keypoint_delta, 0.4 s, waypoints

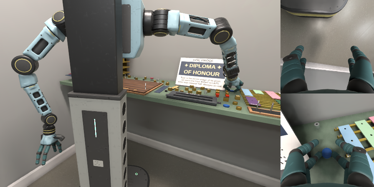R 664 246 997, 52 64 56, 73 0 -68, 40, tips 19 -28 131, 19 28 131, -19 19 131, -19 -21 132. L -512 594 697, -3 98 -18, -14 -19 -97, 112, tips 19 66 131, 19 -66 131, -19 -66 131, -19 66 131. Base. Camera 1074, 0 29 96, 100 -2 0

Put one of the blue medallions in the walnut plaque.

R500500500502501497496501504t500500500i500501500m500495497r500510497 L499500500502500499501500500 B500500500
